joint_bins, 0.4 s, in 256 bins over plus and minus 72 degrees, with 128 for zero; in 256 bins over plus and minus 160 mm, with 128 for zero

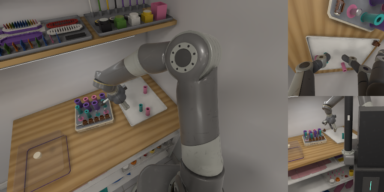R joints -7 32 44 108 -71 64 29, 529 299 131, 32 -16 -94, 80 57 17, 35, tips 0 -30 176, 30 123 158, 0 28 178, -30 125 157. Torso joints 712. Base. Camera 18 159 778, 66 2 -75, 3 -100 0

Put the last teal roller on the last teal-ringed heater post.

144 122 126 136 134 118 140 58 128 128 128 128 128 128 128 128 128 128 128 128 128 128 128 128
